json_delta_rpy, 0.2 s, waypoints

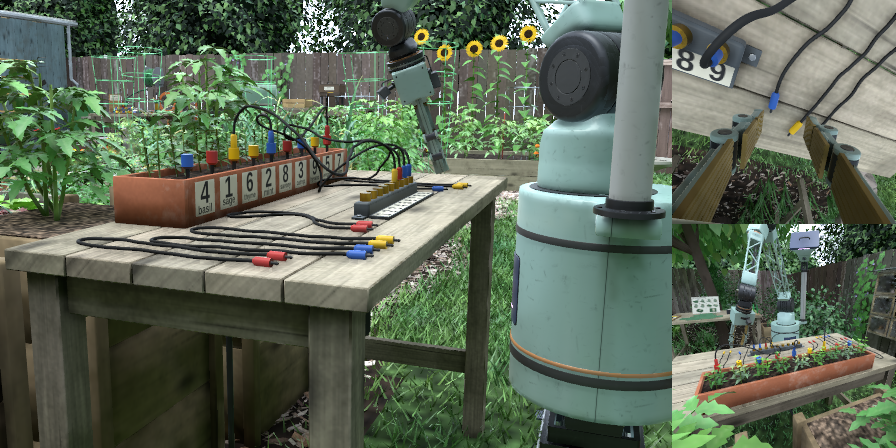R 391 -479 79, -29 -25 -93, 29 -94 16, 58. Camera 20 1204 228, 35 -92 -18, -93 -36 1

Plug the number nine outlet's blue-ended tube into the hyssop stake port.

{"arm": {"position": {"x": 5.8, "y": 3.0, "z": -14.2}, "rotation": {"roll": 2.9, "pitch": 15.5, "yaw": -7.9}}}
